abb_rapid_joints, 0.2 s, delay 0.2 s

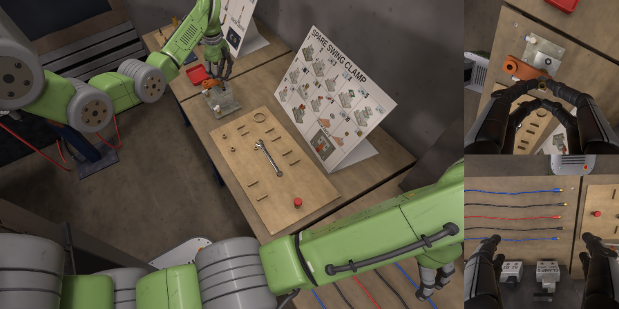R joints 14 10 70 35 115 154 10, 561 -319 270, 0 0 -100, 0 100 0, 126, tips 18 -74 147, 18 74 147, -18 74 147, -18 -74 147. L joints 29 24 33 45 135 127 -51, 554 454 145, 0 0 -100, 93 38 0, 9, tips 19 13 146, 18 -12 147, -18 -7 144, -18 7 144. Torso joints 808. Base. Camera 299 -316 817, 15 53 -83, 88 -46 -14
T_ROB_R: MoveAbsJ [14.4,10.2,70.0,34.9,114.7,154.0,10.4], vmax, fine, tool0;
T_ROB_R: g_MoveTo 126.1;
T_ROB_R: Set_thumb [18.4,-73.8,146.7];
T_ROB_R: Set_index [18.4,73.7,146.7];
T_ROB_R: Set_middle [-18.4,73.7,146.7];
T_ROB_R: Set_ring [-18.4,-73.7,146.7];
T_ROB_L: MoveAbsJ [28.5,24.1,33.2,44.6,135.0,127.1,-51.4], vmax, fine, tool0;
T_ROB_L: g_MoveTo 9.2;
T_ROB_L: Set_thumb [18.7,12.8,146.4];
T_ROB_L: Set_index [18.4,-12.3,146.5];
T_ROB_L: Set_middle [-18.4,-6.9,144.3];
T_ROB_L: Set_ring [-18.4,6.8,144.3];
Set_torso [808.1];
Set_base [0.0,0.0,0.0];

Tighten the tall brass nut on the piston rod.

T_ROB_L: MoveAbsJ [29.6,17.6,43.6,39.9,135.7,126.0,-108.8], vmax, fine, tool0;
T_ROB_L: g_MoveTo 0.0;
T_ROB_L: Set_thumb [18.8,5.9,143.2];
T_ROB_L: Set_index [18.4,-1.5,141.7];
T_ROB_L: Set_middle [-18.4,-1.9,142.3];
T_ROB_L: Set_ring [-18.4,2.2,142.2];
Set_base [-0.1,-0.2,0.0];
